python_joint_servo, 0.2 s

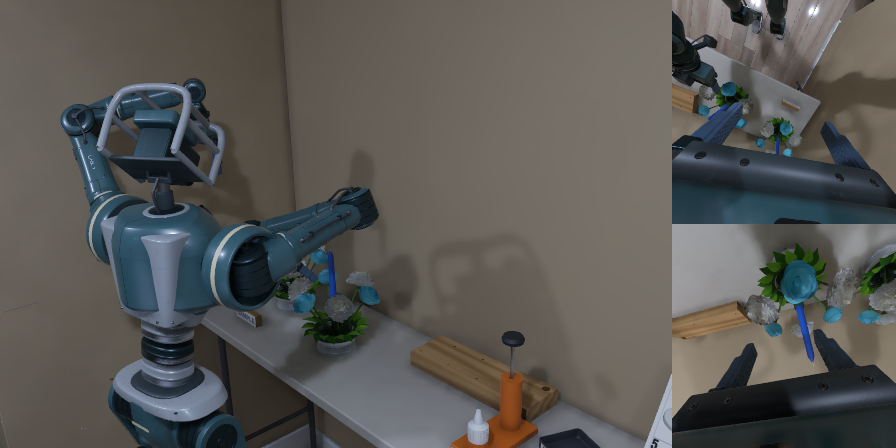R joints 101 13 -107 124 -126 97 -54, 417 -32 297, 69 -14 -71, 21 98 2, 80. L joints -10 139 43 102 143 -99 40, 340 241 575, 0 0 -100, 0 100 0, 110. Torso joints 490. Base. Camera -843 -1216 1037, 72 61 -33, 63 -78 -5
right.servo_j([1.767, 0.220, -1.871, 2.168, -2.202, 1.691, -0.936])
right.gripper.move(0.080)
left.servo_j([-0.179, 2.424, 0.753, 1.779, 2.497, -1.724, 0.705])
left.gripper.move(0.110)
torso.move(0.490)
base.move(0.000, 0.000, 0.000)

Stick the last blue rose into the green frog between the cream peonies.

right.servo_j([1.798, 0.246, -1.840, 2.198, -2.163, 1.707, -0.950])
